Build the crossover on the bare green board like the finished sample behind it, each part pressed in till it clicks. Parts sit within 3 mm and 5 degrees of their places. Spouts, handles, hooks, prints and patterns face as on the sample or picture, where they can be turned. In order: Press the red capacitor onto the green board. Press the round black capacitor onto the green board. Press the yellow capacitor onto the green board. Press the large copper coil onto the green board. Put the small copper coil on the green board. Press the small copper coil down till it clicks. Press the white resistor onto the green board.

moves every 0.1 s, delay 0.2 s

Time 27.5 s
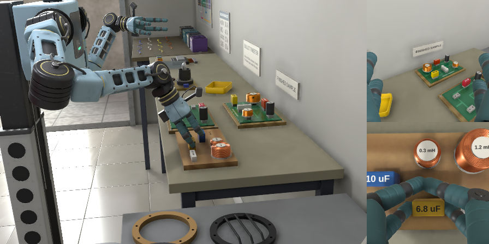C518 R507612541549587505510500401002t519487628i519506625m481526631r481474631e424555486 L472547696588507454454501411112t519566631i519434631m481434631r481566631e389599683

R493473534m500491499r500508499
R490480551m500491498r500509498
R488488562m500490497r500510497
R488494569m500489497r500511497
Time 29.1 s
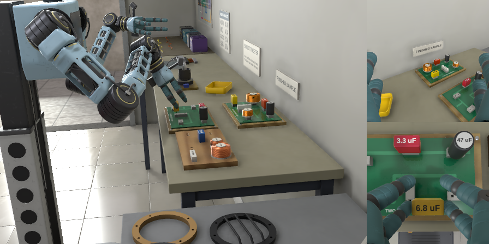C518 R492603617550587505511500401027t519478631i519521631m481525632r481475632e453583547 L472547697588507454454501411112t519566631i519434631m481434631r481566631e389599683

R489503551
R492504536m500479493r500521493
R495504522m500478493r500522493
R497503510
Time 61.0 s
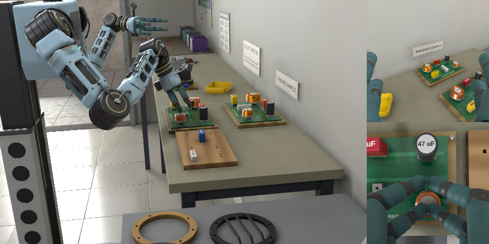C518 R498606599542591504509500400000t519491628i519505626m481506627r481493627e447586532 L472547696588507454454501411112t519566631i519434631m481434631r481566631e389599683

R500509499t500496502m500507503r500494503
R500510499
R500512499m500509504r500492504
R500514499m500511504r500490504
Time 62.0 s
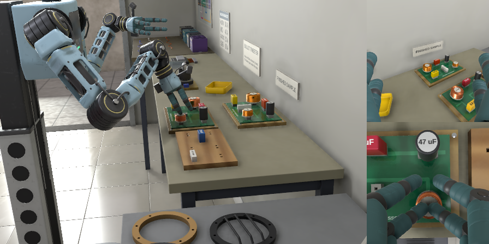C518 R498607599542591504509500400011t519486631i519513631m481508628r481493628e446586532 L472547697588507454454501411112t519566631i519434631m481434631r481566631e389599683

R500507499m500520507r500480507
R499495499m500522508r500478508
R500483494t500488500i500513500m500537505r500463505
R501474485t500476500i500524500m500551499r500448499e506492491
R503472470t500478500i500523500m500532496r500468496
R503478454m500505497r500495497
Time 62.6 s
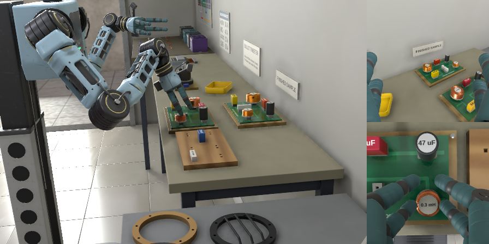C518 R499604598542591504509500400031t519475631i519523632m481538634r481463634e447586532 L473547697588507454454501411112t519566631i519434631m481434631r481566631e389599683

R504487442m500489499r500511499
R506494436500499500500
R506498434m500492500r500508500e474485448
R507499433e472481448
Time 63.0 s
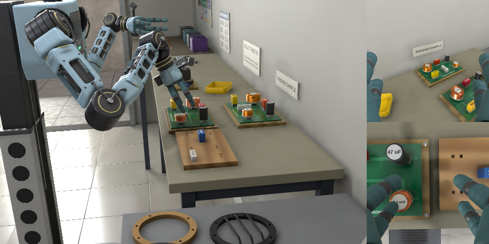C518 R500598581542591504510500400059t519462631i519538631m481542631r481458631e444583519 L472547696588507454453501411112t519566631i519434631m481434631r481566631e389599683

R506500433
R506499434
R506500434
R506500434
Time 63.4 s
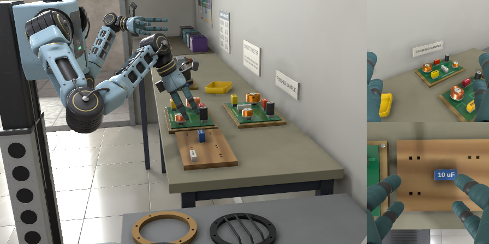C518 R503598559542591505510501401060t519462631i519538631m481539631r481461631e434576502 L472547696588507454453501411112t519566631i519434631m481434631r481566631e389599683

R506502434
R506506435
R506513441
R505521451e476486487
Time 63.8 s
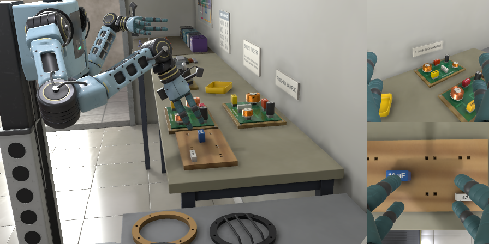C518 R506599537542591505510501401060t519462631i519538631m481539631r481462631e423567491 L472547696588507454453501412112t519566631i519434631m481434631r481566631e389599683

R503524465
R501523479
R499518491
R499510497
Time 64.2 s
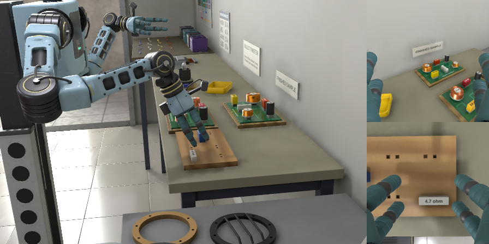C518 R507606524542591505511501401060t519462631i519538631m481539631r481462631e416564488 L472547696588507454453501411112t519566631i519434631m481434631r481566631e389599683

hold
hold
hold
hold
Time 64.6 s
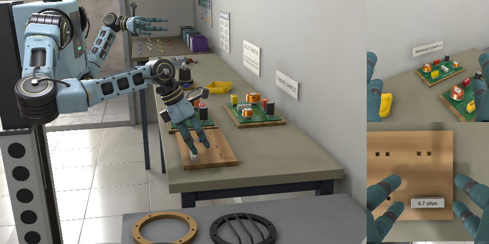C518 R507609523542591504510500401060t519462631i519538631m481539631r481462631e415565488 L472547696588507454454501411112t519566631i519434631m481434631r481566631e389599683

hold
R499499501
R499499502
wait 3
R499503500
R499506500
R499512500
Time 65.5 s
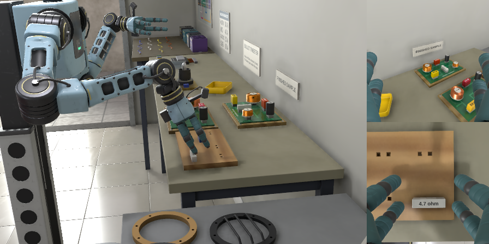C518 R507609523542591504510500401060t519462631i519538631m481539631r481462631e415565488 L472547696588507454454501411112t519566631i519434631m481434631r481566631e389599683

R499515500500499499500
R499515500
R499512500t500506500i500494500m500494500r500506500
R499508500500500500500t500503500i500495500m500495500r500505500
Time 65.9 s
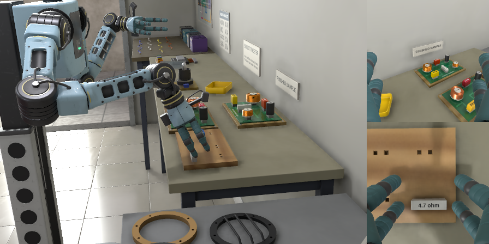C518 R508613523542590505511500401060t519462631i519538631m481539631r481462631e415566489 L472547696588507454454501411112t519566631i519434631m481434631r481566631e389599683

Rt500515497i500478495m500477496r500523496
R499502500t500505500i500495500m500495500r500505500
Rt500505500i500496500m500501500r500499500
Rt500506500i500491499m500486498r500514498
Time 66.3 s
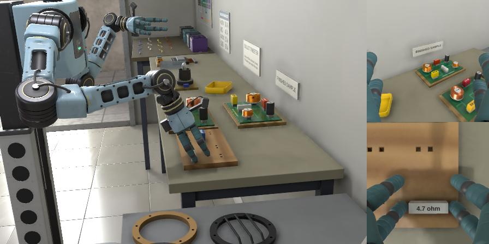C518 R508615523542590505511500401039t519471630i519527630m481531631r481469631e414567489 L472547696588507454454501411112t519566631i519434631m481434631r481566631e389599683

Rt500519494i500471489m500467489r500533489
Rt500527488i500459478m500454478r500546478
Rt500494501i500510502m500496500r500504500
R499497500t500484505m500495500r500504500
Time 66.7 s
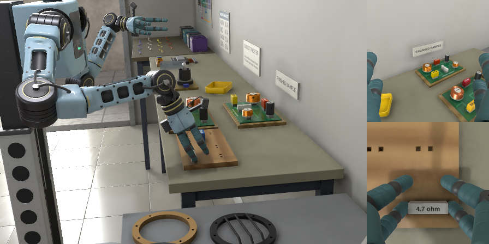C518 R507615523542590505511500401010t519484628i519510626m481530631r481470631e414567489 L472547696588507454454501411112t519566631i519434631m481434631r481566631e389599683

R499491500t500485506i500525509r500505500
R500481502499498500500m500492500r500507500
R499469508498494501500m500491500r500508500
R498465521498488503500m500490499r500509499
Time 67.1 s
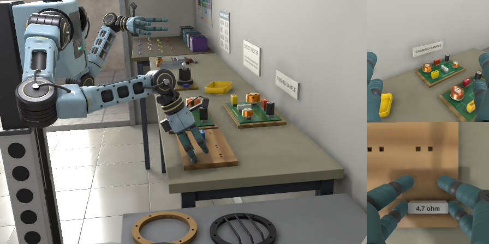C518 R507614523542591505511500401033t519474631i519524630m481531631r481468631e415567489 L472547696588507454454501411112t519566631i519434631m481434631r481566631e389599683

R496468538497481505500m500490499r500510499
R495477553497476506500m500489498r500512498
R494487561497473506500m500488498
R494494565498471505500r500513498
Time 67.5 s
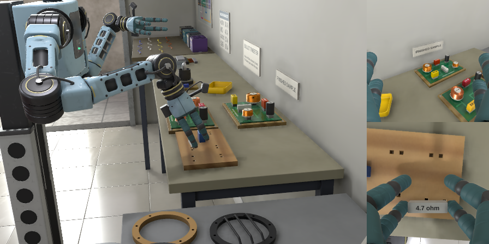C518 R507604531538592508525498403036t519474631i519526631m481531632r481468632e422565489 L472547696588507454454501411112t519566631i519434631m481434631r481566631e389599683

R493498567499470504500m500487497r500514497
R492499567499470504500m500486497r500515497
R492499567500471503500m500485497r500516496
R492499566501471503500m500485496
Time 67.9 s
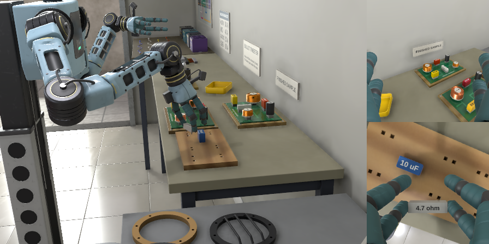C518 R505602552529594516555497416036t519474631i519526631m481531632r481469632e433571498 L472547696588507454454501411112t519566631i519434631m481434631r481566631e389599683

R491499566502471502500m500484496r500517496
R491499565502470502500m500483496r500518496
R490499565503470501500m500482495r500518495
R490499564504471500500m500481495r500519495
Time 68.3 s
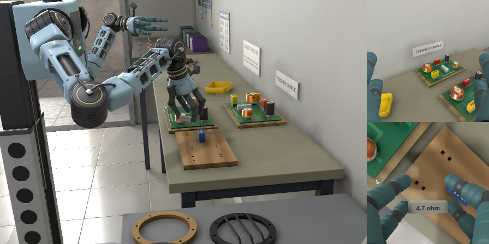C518 R502602574519595524579500439036t519474631i519527631m481531632r481469632e444576510 L472547696588507454454501411112t519566631i519434631m481434631r481566631e389599683

R490499564505471499500r500520495
R490500563505471499500m500480495r500520494
R490501563506471499500m500479494r500521494
R491504559507473498500
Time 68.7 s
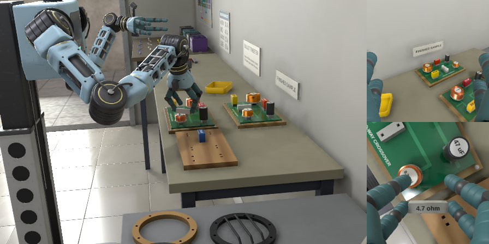C518 R498602596509594532595502469036t519474631i519527631m481531632r481470632e452578523 L472547696588507454454501411112t519566631i519434631m481434631r481566631e389599683

R491507554507475498500m500478494r500522494
R493511542506480497500m500477493r500523493
R494514528505485498500m500476493
R497512514r500524493
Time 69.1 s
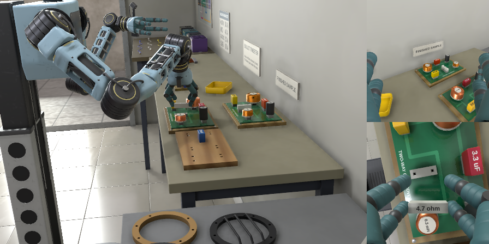C518 R495604616499592539600501500036t519474631i519527631m481531632r481470632e456578535 L472547697588507454454501411112t519566631i519434631m481434631r481566631e389599683

R498508505502496499500m500475492r500525492
Rm500474492
Rr500526492
Rm500473492r500527492
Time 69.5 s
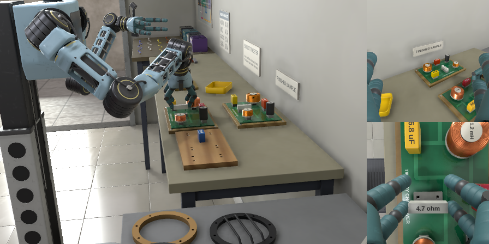C518 R494607621496591542599500510036t519474631i519527631m481530631r481470631e456579537 L472547697588507454454501411112t519566631i519434631m481434631r481566631e389599683

Rm500472491r500527491
Rr500528491
Rm500471491
R499499498m500471490r500529490
Rm500470490r500530490
R499499498m500469490
Rm500469489r500531489
Rm500468489
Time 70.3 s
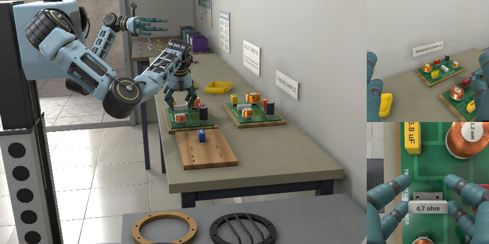C518 R494607621496591542599499510036t519474631i519527631m481530632r481470632e456579536 L472547696588507454454501411112t519566631i519434631m481434631r481566631e389599683

Rm500467488r500532488
hold
Rm500466488r500533488
R499501502m500466487r500534488
R499502504501499501500m500465487r500534487
R499503505r500535487
R499503504m500464486
R498503503m500463486r500536486
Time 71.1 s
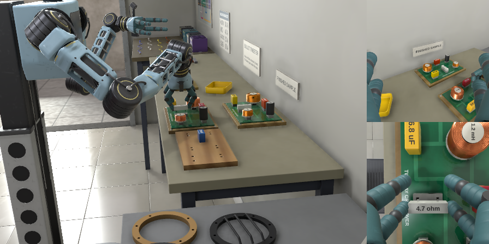C518 R494608622495590543599500511036t519474631i519527631m481530632r481470631e456579537 L472547696588507454454501411112t519566631i519434631m481434631r481566631e389599683

R498504501m500463485
R499505500m500462485r500537485
R499506499m500462484
R499506499m500461484r500538485
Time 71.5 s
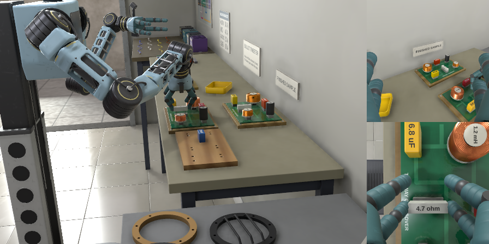C518 R494610623495590543599500511036t519474631i519527631m481530632r481470631e456580538 L472547697588507454454501411112t519566631i519434631m481434631r481566631e389599683

R499507499r500538484
R499508499m500460483r500539484
R499510499
R499511500r500540483
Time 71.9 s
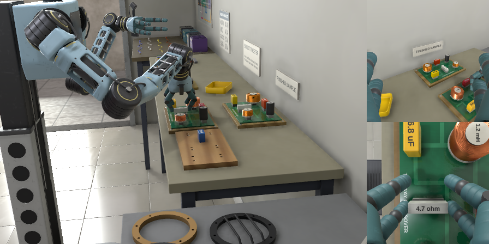C518 R494611623495590543599500511036t519474631i519527631m481530631r481470631e455580538 L472547696588507454454501411112t519566631i519434631m481434631r481566631e389599683

R499512500m500459483
R500513500
R499511500m500459482r500541482
R499511500
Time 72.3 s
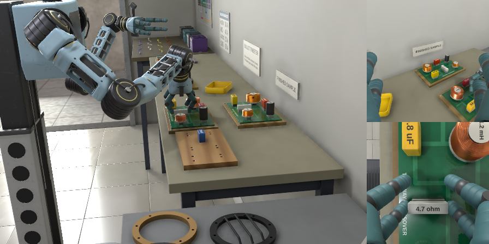C518 R494612623495590543599500511036t519474631i519527631m481530631r481470631e455580538 L472547696588507454454501411112t519566631i519434631m481434631r481566631e389599683

hold
R500511500
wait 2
R500507499t500493500i500507500m500464486r500535486
R499503499t500481500i500519500m500475493r500524493
R500502499t500482500m500478494r500521494
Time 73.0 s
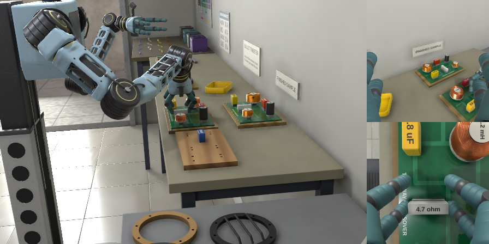C518 R494613623496590543599500511037t519474631i519527631m481530631r481470631e455580538 L472547696588507454454501411112t519566631i519434631m481434631r481566631e389599683

R499501499m500481495r500518496
R499501499m500484496r500516497
Rm500487497r500513497
R499501499m500489498r500510498
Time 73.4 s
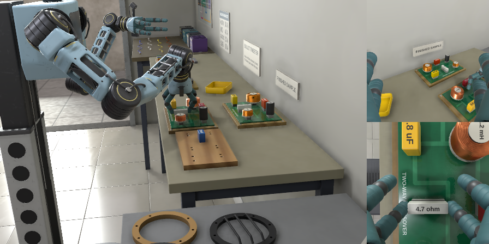C518 R494612623495590543599500511072t519455631i519544631m481530631r481469631e455580538 L472547697588507454454501411112t519566631i519434631m481434631r481566631e389599683

Ri500501500m500492499r500508499
Rm500495499r500505499
Rm500498500r500502500
Rm500500499r500499500
R499500499m500503500r500497500
Rm500505500r500494500
Rm500507501r500492501
Rm500510500r500490500
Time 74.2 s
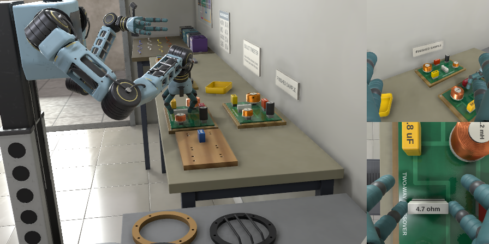C518 R494613623495590543599500511074t519455631i519545631m481533631r481467631e455581538 L472547697588507454454501411112t519566631i519434631m481434631r481566631e389599683

Rm500509500r500491500
Rm500507500
R499497499
R499492499r500498500
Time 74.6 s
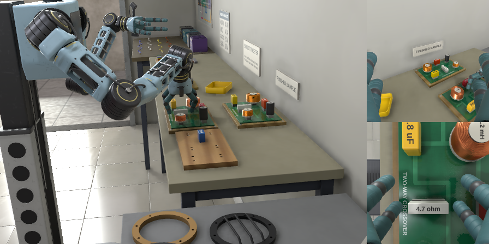C518 R494612623495590543599500511074t519455631i519545631m481543631r481457631e455581538 L472547696588507454454501411112t519566631i519434631m481434631r481566631e389599683

R499483499
R499472499
R496462496
R490454491e510487493
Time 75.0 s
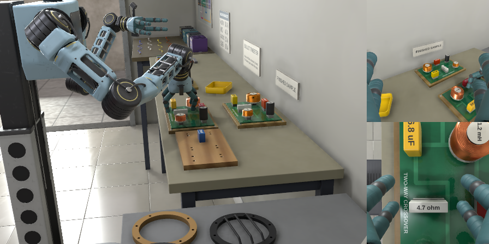C518 R494609623495590543599500511074t519455631i519545631m481545631r481455631e456579538 L472547696588507454454501411112t519566631i519434631m481434631r481566631e389599683

R483451483
R476452476
R472458472
R472465472e500490474
